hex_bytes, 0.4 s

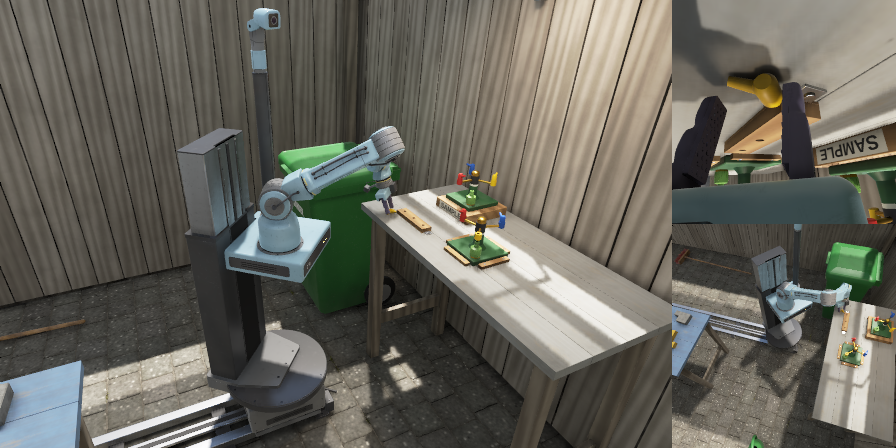R 225 806 1644, 31 94 -13, 38 1 92, 44. Base. Camera 832, 0 48 88, 100 0 0

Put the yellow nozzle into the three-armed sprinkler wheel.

81D80687E80080080062A800800800
